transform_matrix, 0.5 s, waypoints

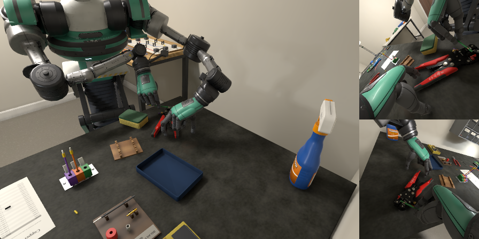R 333 185 34, 3 27 -96, 95 -31 -6, 0, tips 15 37 124, 16 52 126, 6 44 65, -10 42 58, -22 41 53. L 513 196 18, -1 -8 -100, 27 96 -8, 83, tips 15 2 125, 24 -96 125, 6 -96 125, -10 -40 66, -21 -39 60. Base. Camera 1059 -67 457, -76 36 -54, 43 90 0
right matrix: 0.316 0.948 0.030 0.333 0.912 -0.312 0.267 0.185 0.262 -0.056 -0.963 0.034; gripper: 0.000; thumb: 0.015 0.037 0.124; index: 0.016 0.052 0.126; middle: 0.006 0.044 0.065; ring: -0.010 0.042 0.058; little: -0.022 0.041 0.053
left matrix: -0.962 0.271 -0.010 0.513 0.271 0.959 -0.084 0.196 -0.013 -0.083 -0.996 0.018; gripper: 0.083; thumb: 0.015 0.002 0.125; index: 0.024 -0.096 0.125; middle: 0.006 -0.096 0.125; ring: -0.010 -0.040 0.066; little: -0.021 -0.039 0.060
base: 0.000 0.000 0.000

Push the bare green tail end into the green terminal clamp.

right matrix: 0.332 0.941 -0.062 0.336 0.942 -0.327 0.077 0.190 0.052 -0.084 -0.995 0.066; thumb: 0.015 0.044 0.122; index: 0.018 0.045 0.123; little: -0.021 0.040 0.053
left matrix: -0.963 0.271 -0.011 0.513 0.271 0.959 -0.088 0.196 -0.013 -0.088 -0.996 0.017; gripper: 0.084; thumb: 0.016 0.003 0.124; ring: -0.010 -0.041 0.066; little: -0.021 -0.039 0.059
